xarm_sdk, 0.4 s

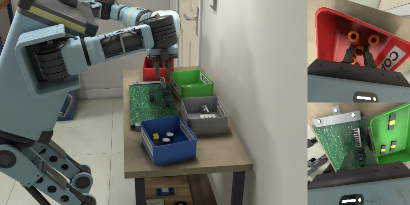R 469 78 73, -1 -1 -100, 100 -6 -1, 35. L 504 307 -4, 0 0 -100, 99 -15 0, 28. Base. Camera 129 -1362 660, 18 88 -44, 98 -21 -2
right.set_servo_cartesian([469.5, 77.8, 73.3, -179.6, 0.4, 86.8])
right.set_gripper_position(270)
left.set_servo_cartesian([503.6, 307.2, -4.3, 179.9, -0.2, 81.6])
left.set_gripper_position(219)
base.move(0.0, 0.0, 0.0)

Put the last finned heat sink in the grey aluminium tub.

right.set_servo_cartesian([473.5, 106.6, 35.3, -179.7, 0.6, 87.5])
left.set_servo_cartesian([503.5, 306.9, -3.7, 179.8, -0.1, 81.6])
left.set_gripper_position(2)
